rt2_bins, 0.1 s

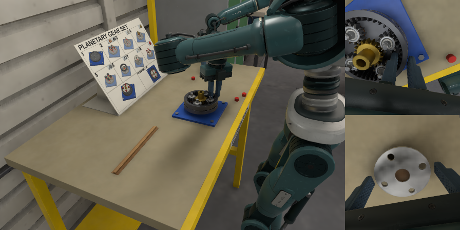R 451 -376 34, 0 0 -100, -26 -96 0, 110. L 322 -38 60, 2 2 -100, -69 -73 -3, 18. Base. Camera 58 828 563, 39 -74 -55, -90 -44 -4

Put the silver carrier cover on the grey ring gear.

0 128 128 128 128 128 128 53 128 130 138 128 128 128 213 128 128 128
